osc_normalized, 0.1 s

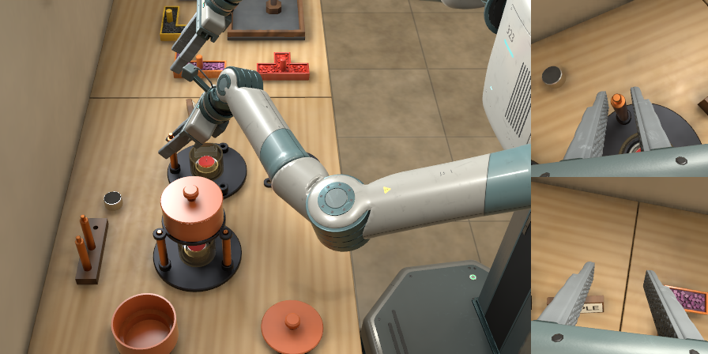R 725 -411 141, 58 -5 -82, -9 -100 0, 64. L 760 -179 87, 57 -27 -78, -43 -90 0, 30. Base. Camera 713 888 1122, -10 -67 -73, -99 14 1

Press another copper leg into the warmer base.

[0.000, 0.000, 0.000, 0.000, 0.000, 0.000, 0.00, -0.007, 0.008, 0.039, 0.000, 0.000, 0.000, 0.53, 0.000, 0.000, 0.000]
